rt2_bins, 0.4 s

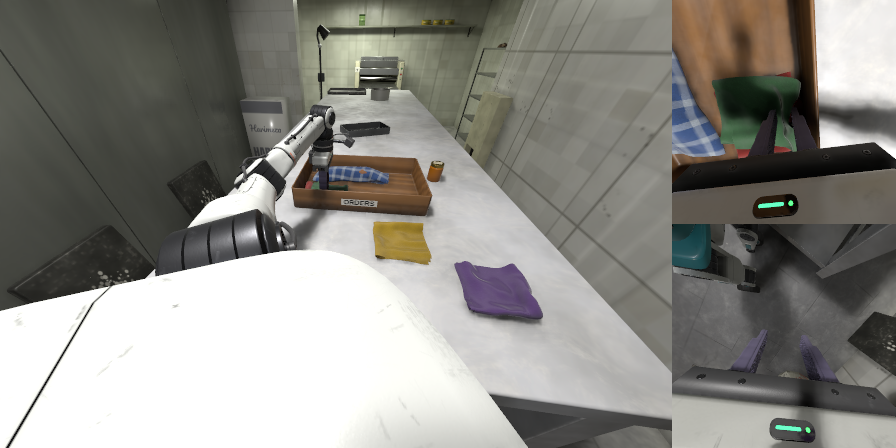R 320 -275 129, 0 0 -100, 100 0 0, 61. L 273 756 32, 0 -1 -100, -42 -91 1, 26. Base. Head 72 38. Camera 97 82 445, 24 75 -62, 95 -31 0

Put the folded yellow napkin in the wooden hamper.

0 128 128 128 128 128 128 134 128 127 130 129 128 128 203 128 128 128 128 128
